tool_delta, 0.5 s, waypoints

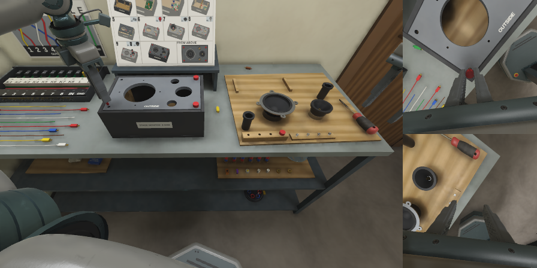R 504 343 375, 0 100 0, 44 0 -90, 62. L -303 350 447, 0 100 0, 72 0 -70, 18. Base. Camera 1323, 0 77 64, 100 0 0

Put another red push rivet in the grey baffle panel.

R500500500500500500500 L499501515500500500482 B500500500
